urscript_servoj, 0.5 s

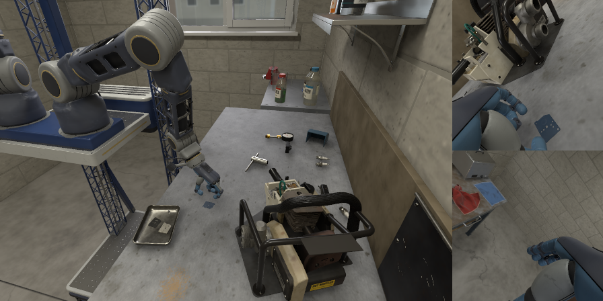R joints -28 -6 15 105 -28 55 54, 538 106 555, 0 0 -100, 100 0 0, 81, tips 13 -10 103, 18 89 104, 3 90 105, -11 90 102. L joints 77 66 -22 128 -30 -58 34, 212 545 29, 17 -2 -98, -12 -99 0, 24, tips 13 -14 91, 13 -64 91, 5 -37 62, -8 -34 56. Torso joints 758. Camera 772 761 566, -83 -22 -51, -25 97 -2
servoj([-0.4831, -0.0978, 0.2695, 1.8316, -0.4915, 0.9675, 0.9493]) # right
rq_move(0) # right
set_thumb([0.013, -0.010, 0.103]) # right
set_index([0.018, 0.089, 0.104]) # right
set_middle([0.003, 0.090, 0.105]) # right
set_ring([-0.011, 0.090, 0.102]) # right
servoj([1.3406, 1.1526, -0.3835, 2.2422, -0.5309, -1.0101, 0.5995]) # left
rq_move(180) # left
set_thumb([0.013, -0.014, 0.091]) # left
set_index([0.013, -0.064, 0.091]) # left
set_middle([0.005, -0.037, 0.062]) # left
set_ring([-0.008, -0.034, 0.056]) # left
set_torso([0.758])

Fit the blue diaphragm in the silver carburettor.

servoj([1.3549, 1.2444, -0.3663, 2.1705, -0.5202, -1.0315, 0.5797]) # left
rq_move(179) # left
set_thumb([0.013, -0.015, 0.090]) # left
set_middle([0.005, -0.036, 0.063]) # left
